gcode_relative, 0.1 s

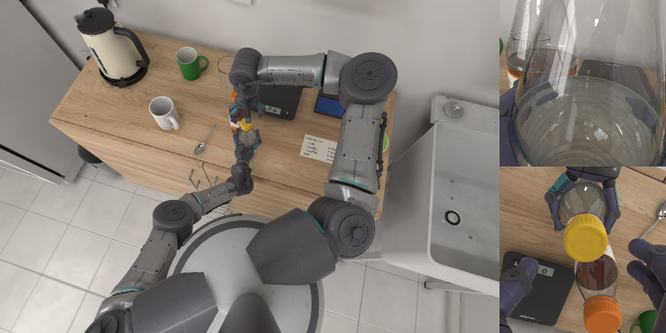R 355 -191 238, 0 0 -100, 35 94 0, 53, tips 0 -32 96, 8 32 97, -8 32 97. L 372 -201 127, 81 -59 0, -59 -81 0, 35, tips 0 27 95, 8 -19 96, -8 -19 96. Camera 30 -26 821, 32 -17 -93, -47 -88 0

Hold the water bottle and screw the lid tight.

T1 G91 G1 X-0.4 Y0.2 Z1.4 A0.3 B-0.5 C10.7 S61.6
T2 G91 G1 X0.0 Y0.0 Z0.0 A0.0 B0.0 C0.0 S19.7
